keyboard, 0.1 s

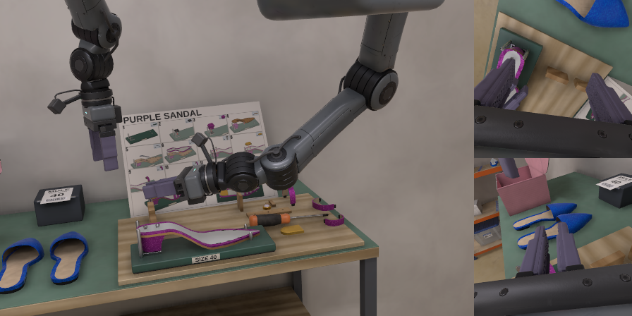R -212 345 1084, -98 17 13, 13 0 99, 16. L -308 273 1098, 0 100 0, -46 0 89, 94. Base. Camera 504, -2 25 97, 100 7 0

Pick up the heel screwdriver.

-
